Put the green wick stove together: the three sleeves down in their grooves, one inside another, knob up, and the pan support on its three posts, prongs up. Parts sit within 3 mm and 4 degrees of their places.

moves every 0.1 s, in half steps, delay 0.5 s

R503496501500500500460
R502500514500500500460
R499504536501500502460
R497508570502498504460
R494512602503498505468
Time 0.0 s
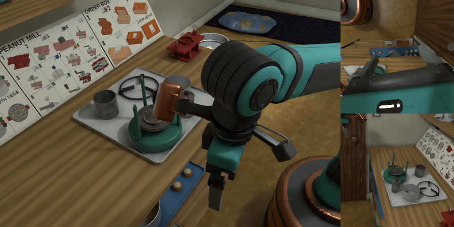C541 R519613327500600500458500409110

R493516622503498505500
R492520634503498505500
R489520636503498507500
R488522637503496507500
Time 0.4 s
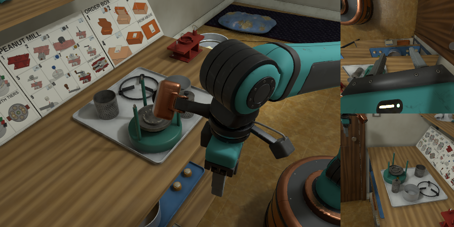C541 R519614330500600500458500409054

R489520637504496507500
R490520637504496507500
R490520637504498507500
R491520637504498507500
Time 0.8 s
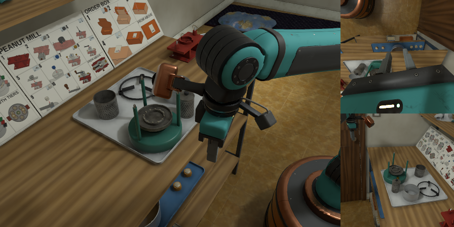C541 R517617350497600501460500409032

R490520638504498507500
R490520639504498507500
R491520639504498507500
R489522638504496507500
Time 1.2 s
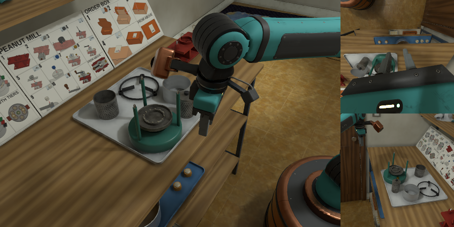C541 R515621373493600502462500408032

R490520638504496507500
R490520637505496509500
R490520637
R490520638504498507500
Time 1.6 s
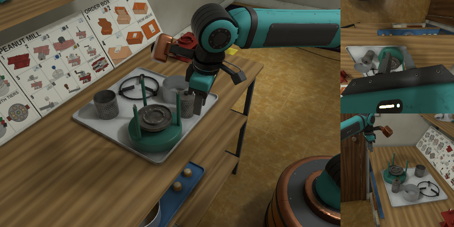C541 R513625396490599503463499407032

R489520639504498507500
R489520637504498507500
R490522637504498507500
R488522637503498508500
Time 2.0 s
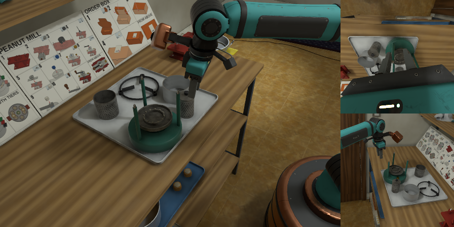C541 R511629419486599505465499406032

R487522638503496508500
R488520638503496508500
R489520638504498507500
R488520636504498507500
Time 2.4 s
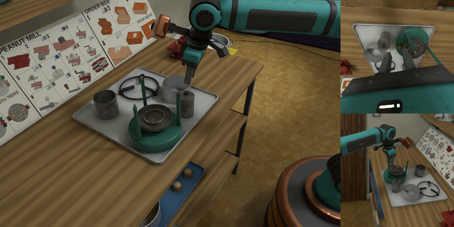C541 R509633442482598506466500406032

R489530632504498507500
R488542629504496509500
R489560616505496511500
R492582601505496511500
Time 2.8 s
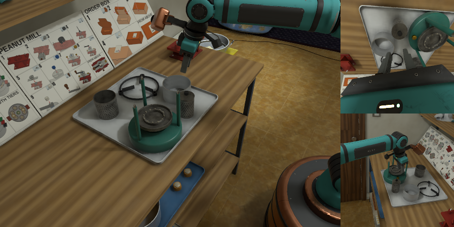C541 R506637465478597506468499405032

R493594573505496511500
R495596548504496512500
R498582524504496509500
R500562510503496508500
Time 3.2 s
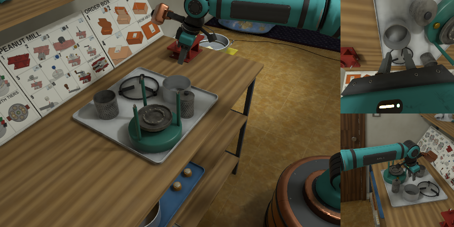C541 R504643487474596508470499405032

R500538503
hold
R502504499
hold
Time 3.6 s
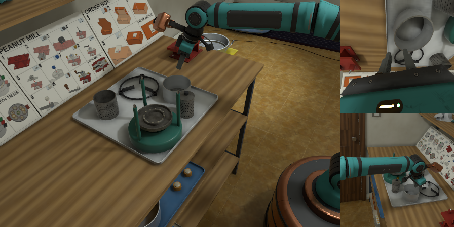C541 R503659500468594509472499404032

hold
hold
hold
hold
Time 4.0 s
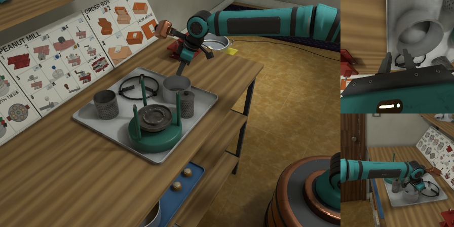C541 R502665500465593509474500404032

hold
R504496499
hold
hold
R502496499
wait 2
R500514497
R500530497
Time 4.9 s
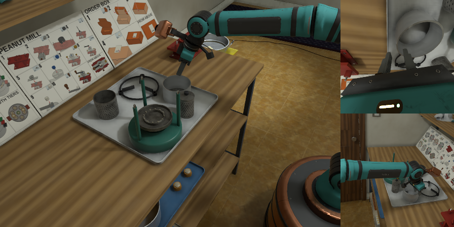C541 R503665500465593509474500404032

R500540497
R500536497
R500522497
hold
R502502499
hold
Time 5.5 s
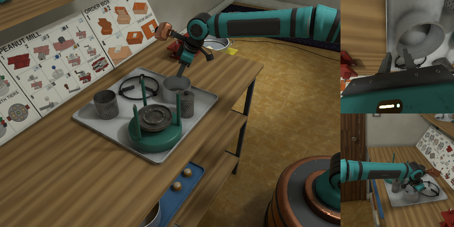C541 R502668500465593510474500404032

R503498500500500500468
hold
hold
hold
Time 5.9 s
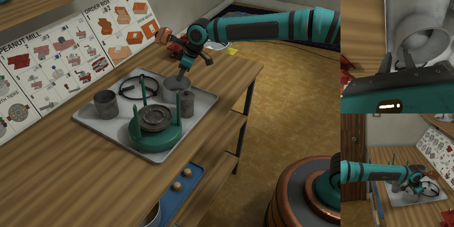C541 R502672500465593510474500404032

hold
hold
R502474499
R500446497
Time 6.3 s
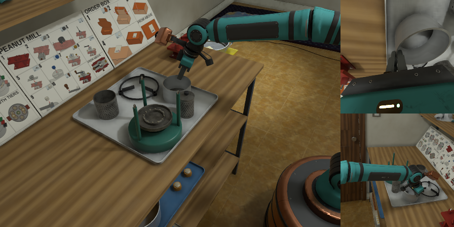C541 R502673500465593509474500404004

R501408494498498501500
R499380488498496501500
R495364481500494500500
R488360471500492500500
R483364458500492500500
R477370445500492503500
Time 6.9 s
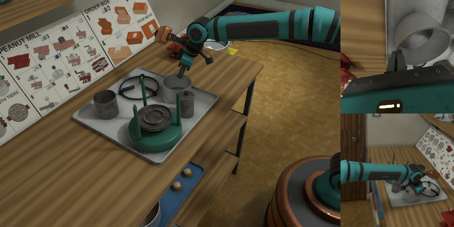C541 R502670500466593510474500404004

R472378429500492503500
R466388416500490500500
R460402402500490500500
R454416394500490500500
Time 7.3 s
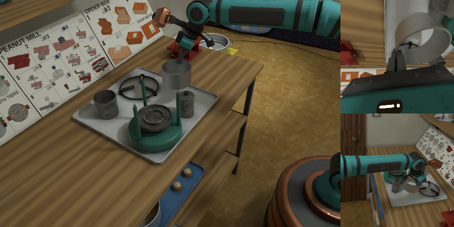C541 R501649497465593508477500403003

R451432386498490501500
R450442381498490501500
R448456375498490501500
R448468373498490501500
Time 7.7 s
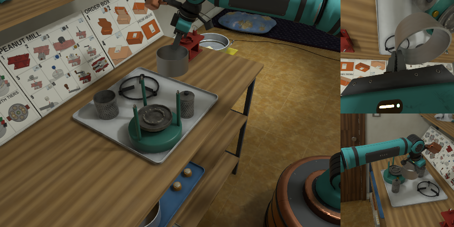C541 R497628487464593507481500402003

R454492386498490501500
R463512406498490501500
R476528441
R489534470498494501500
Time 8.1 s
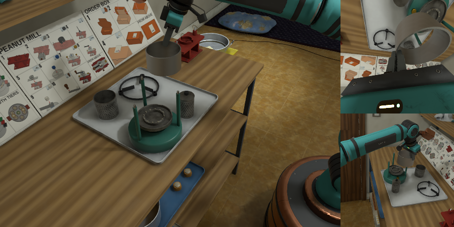C541 R488616468465593505487501401003

R497524490
R504510498
hold
hold
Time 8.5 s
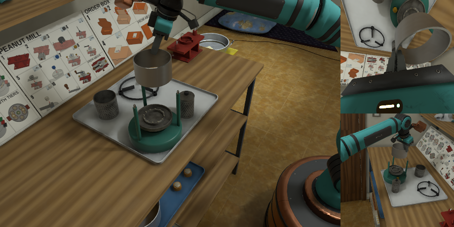C541 R480613449464593503493501400003

hold
hold
hold
R504496503
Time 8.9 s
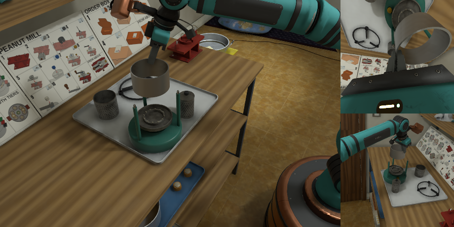C541 R478618445464593502495500400004

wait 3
R503518501
R501542502500500500500
R500576500
R502596499
R504608500
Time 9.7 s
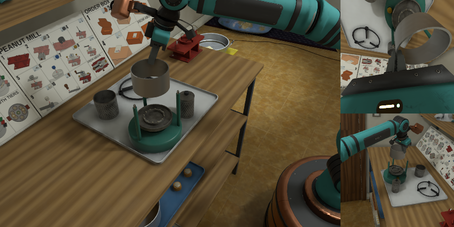C541 R478619445464593502496500400004

R504606500
R504590500
R503572501
R503550501
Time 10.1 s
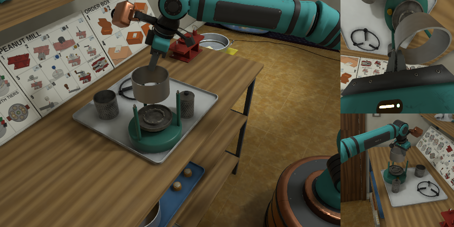C541 R478627445464593502495500400004

R503534501
R504524500
R504518500
R503512501
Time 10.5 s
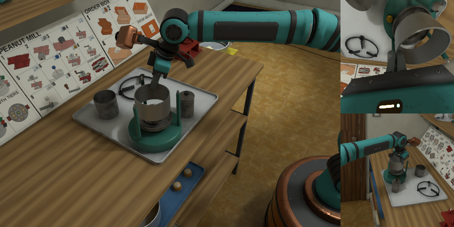C541 R478645445464593502495500400003

hold
hold
hold
hold
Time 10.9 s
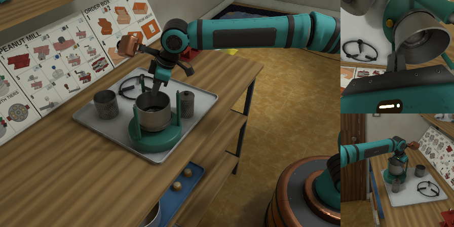C541 R478651445464593502495500400003

R503498501500500500515
hold
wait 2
R503494501500500500540
R503478501500502500540
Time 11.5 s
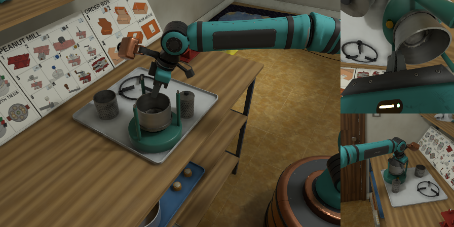C541 R478653445464593502496500400003

R501454502500502500540
R495420503501506502540
R486398507501510502540
R465390515501514502520
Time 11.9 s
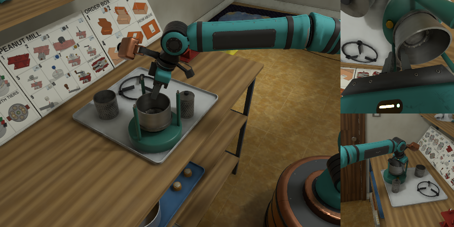C541 R478653445464593502496500400029

R444396522500518500500
R416422530498518501500
R396450537498518501500
R384482541501516502500
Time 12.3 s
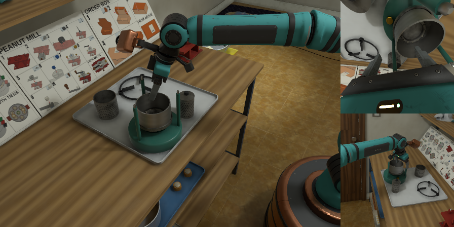C541 R477644445464593503493501400101

R381504544501516502500
R383526541501516502500
R387542542500516503500
R399564539500516503500
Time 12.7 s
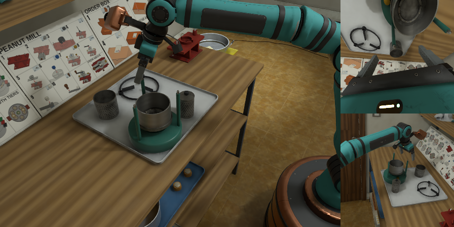C541 R467629449464593506484500401110

R411580535500516503500
R429598528501516502500
R446604521501516502500
R467602514501514501500
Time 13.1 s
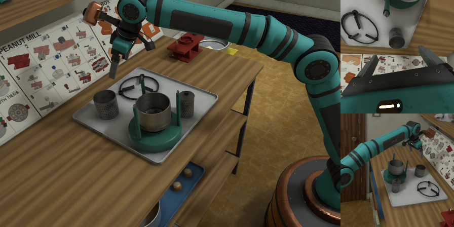C541 R447630455465593509475500403110

R481590510500512503500
R493568504500508503500
R499548501
R501526501
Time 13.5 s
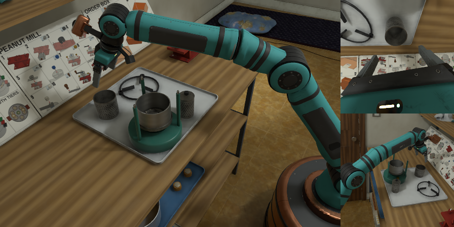C541 R432644461465593513466500406110

R503510503500502500500
hold
hold
hold
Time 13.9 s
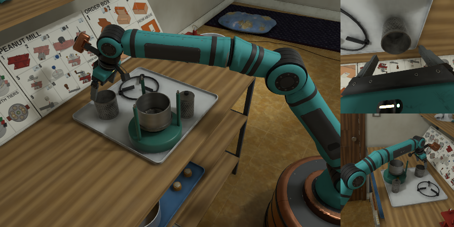C541 R428659462465592515459500409110

R503510500
R503522500
R501530501
R503528503
R503518503
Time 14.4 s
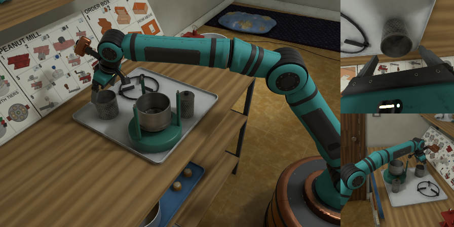C541 R428661462465592516459500409110

hold
hold
hold
R503496500500500500460
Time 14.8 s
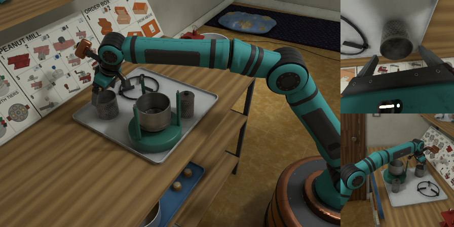C541 R428665462465592516458500409110

R503496500500500500460
R503496500500500500460
R503498500500500500460
R503498500500500500490
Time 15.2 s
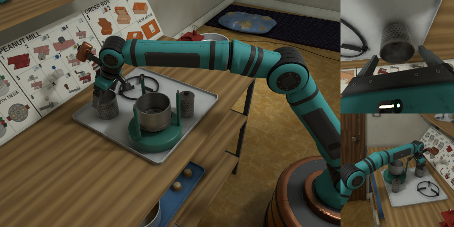C541 R428667462465592516458500409110

R503498500500500500490
R501498501500500500490
hold
hold
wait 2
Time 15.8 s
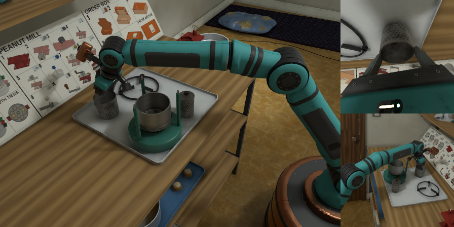C541 R428667462465592516458500409087

R504474501
R506446500500498500500
R512406495500496500500
R519378490499494501500
R522362488500494503500
R525358488501494501500
R531358482500492500500
R538362478500492500500
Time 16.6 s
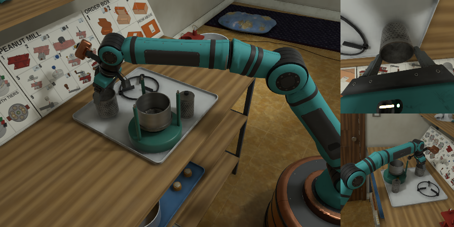C541 R428663462466593516459500409087

R553370468500490500500
R569382459500488500500
R586398447500486500500
R600412440500486500500
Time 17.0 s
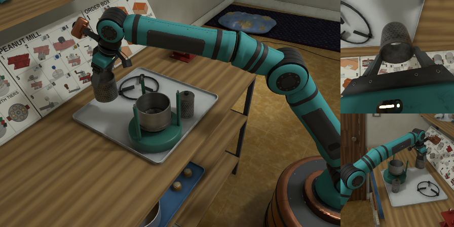C541 R431641460464592515462500407087

R610434434500486500500
R617452431500486500500
R620464429498484501500
R619474428498484501500
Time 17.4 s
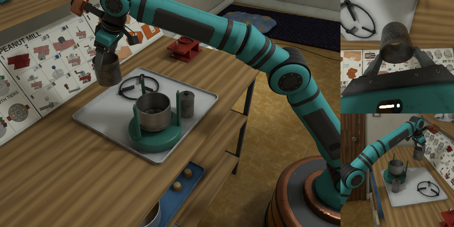C541 R440620454464592512468500405087

R609492435497486500500
R589512445499488498500
R558528464499490498500
R531532482
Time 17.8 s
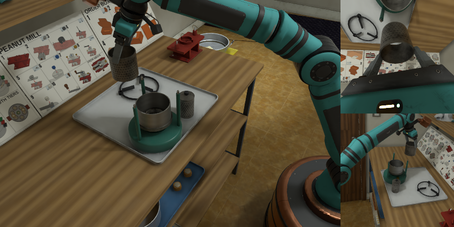C541 R458609443463592510476501403087

R514524496500496500500
hold
hold
hold
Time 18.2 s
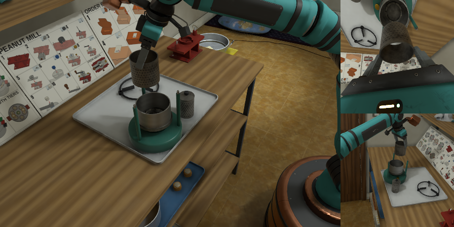C541 R475609432462592506484500401087

hold
R503518501
R504544500
R504576500
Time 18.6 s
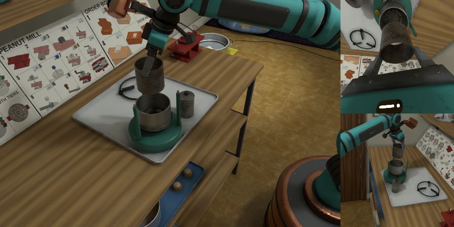C541 R477613431462592505487500401087

R504596500
R503606501
R503606501
R504590502
R506572501
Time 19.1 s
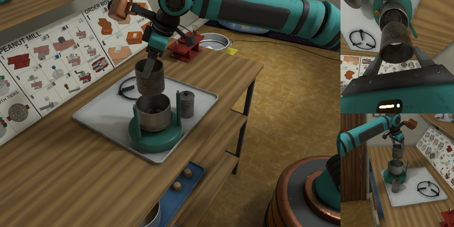C541 R477616431462592505487500401087

R504550500
R504534500
R503524501
R503520501
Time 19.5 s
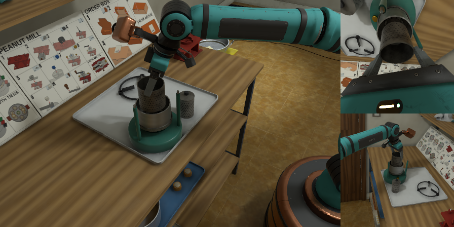C541 R477633431462592505487500401087

hold
R503504501
hold
hold
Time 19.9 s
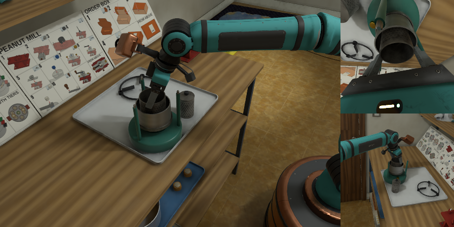C541 R477644431462592505487500401087

R503498501500500500513
hold
hold
hold
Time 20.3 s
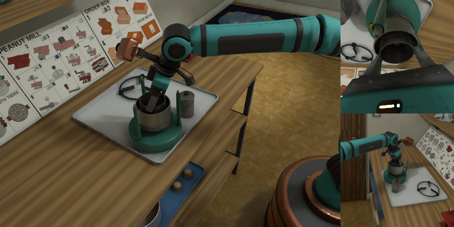C541 R477647431462592505487500401087

R504486502
R504468502
R515450512
R536442532500502500500
R561452554499504498500
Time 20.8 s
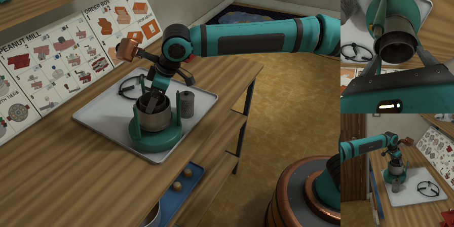C541 R477647431462592505487500401100

R582474572499506498500
R592494579499506498460
R597506583501506497460
R595520582501506497460
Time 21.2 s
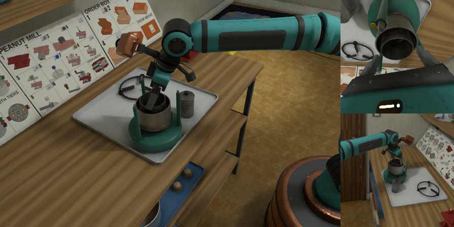C541 R478642431462592505487500401100

R589540575501506497467
R571558561501506497500
R549570542
R530566523501504497500
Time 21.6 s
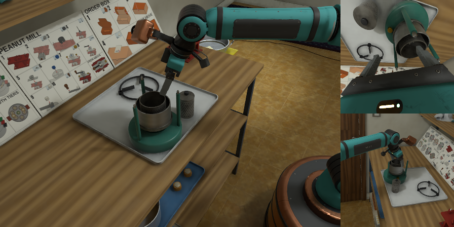C541 R491639443463593506484499401088

R515554512
R508534504
hold
hold
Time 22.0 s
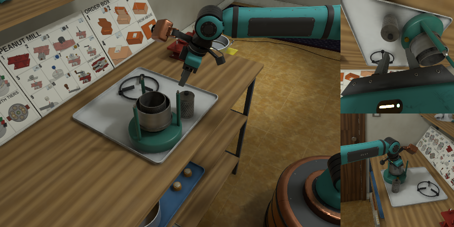C541 R505646455464593507480500402044

hold
hold
hold
hold
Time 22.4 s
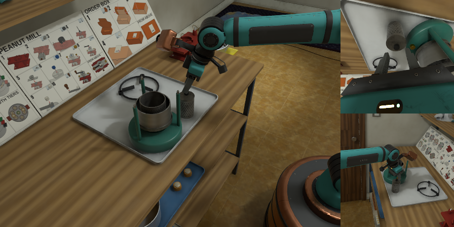C541 R507655457466594507479500402044

R502498499
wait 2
R502512499
R502526499
R502534499
R503530501
R503518501
hold
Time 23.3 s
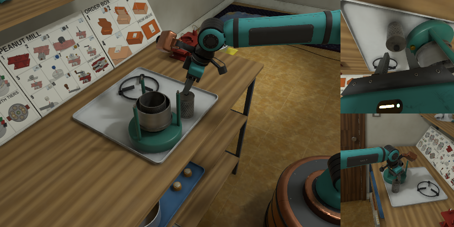C541 R507655457466594508479500402044

hold
hold
R502498499500500500460
R502498499500500500460
